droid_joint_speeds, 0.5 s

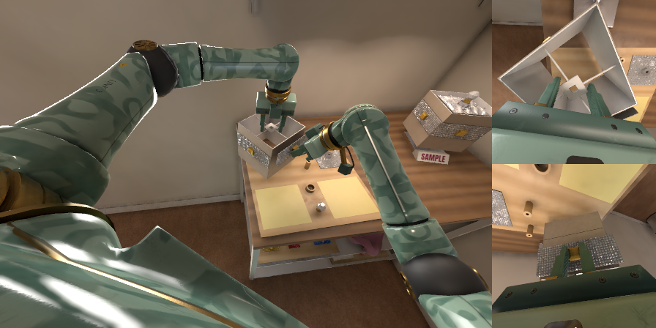R joints 55 -2 -42 78 78 -100 9, 540 90 164, 18 54 -82, -95 32 0, 21. L joints 97 30 -97 74 119 -100 101, 581 202 181, 5 5 -100, 43 -90 -2, 50. Torso joints 359. Base. Camera 125 38 570, 55 32 -77, 50 -87 0

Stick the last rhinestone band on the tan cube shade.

[-0.07, -0.04, -0.02, -0.15, -0.14, 0.22, -0.18, 1.00, 0.00, 0.00, 0.00, 0.00, 0.00, 0.00, 0.00, 0.64, 0.000, 0.000, 0.000, 0.000]
